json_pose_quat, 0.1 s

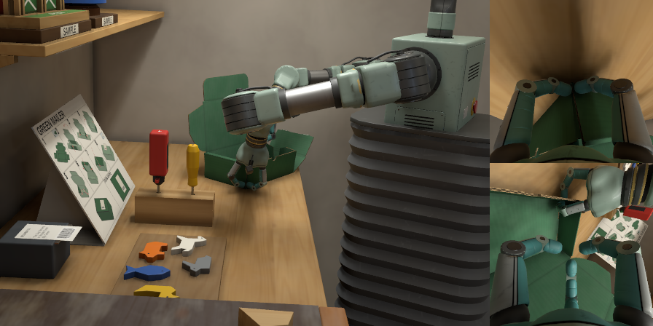R 549 -40 997, 9 75 -65, 46 55 70, 29, tips 0 -24 131, 19 10 131, -19 11 131. L 509 63 867, 25 -18 -95, 61 79 1, 8, tips 0 14 131, 7 -4 129, -11 -6 132. Base. Camera -312 1636 1438, 45 -85 -27, -88 -48 5
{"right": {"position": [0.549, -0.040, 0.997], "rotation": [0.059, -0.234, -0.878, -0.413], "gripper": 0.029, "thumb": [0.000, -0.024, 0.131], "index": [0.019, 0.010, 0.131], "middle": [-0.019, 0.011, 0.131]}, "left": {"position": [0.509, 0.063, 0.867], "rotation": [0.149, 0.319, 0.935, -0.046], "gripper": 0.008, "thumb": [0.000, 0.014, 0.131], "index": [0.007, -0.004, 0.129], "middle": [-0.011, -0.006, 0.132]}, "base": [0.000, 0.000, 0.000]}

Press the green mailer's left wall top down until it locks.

{"right": {"position": [0.558, -0.011, 0.994], "rotation": [0.023, -0.161, -0.899, -0.407], "gripper": 0.022, "thumb": [0.000, -0.020, 0.133], "index": [0.016, 0.009, 0.133], "middle": [-0.016, 0.009, 0.133]}, "left": {"rotation": [0.150, 0.319, 0.935, -0.047], "gripper": 0.000, "thumb": [0.000, 0.003, 0.123], "index": [-0.003, 0.002, 0.120], "middle": [0.005, 0.002, 0.117]}}
